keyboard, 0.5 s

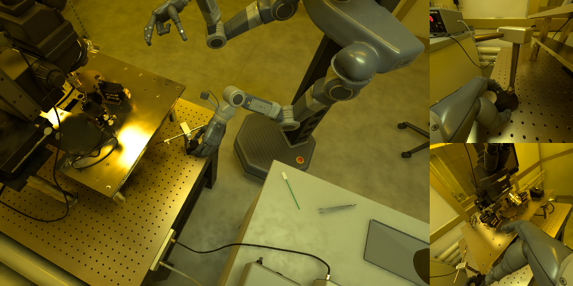R -149 566 679, 11 51 -85, -99 4 -10, 96, tips 15 -12 123, 23 106 124, 6 106 125, -10 40 66, -21 39 60. L -60 860 441, -60 80 -4, 3 8 100, 43, tips 20 -27 123, 22 -86 125, 3 -84 127, -12 -82 121, -28 -80 109. Camera 1665, 2 89 46, 100 -2 0

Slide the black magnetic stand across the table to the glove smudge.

R> w1 L> a2 w34 q15 x15
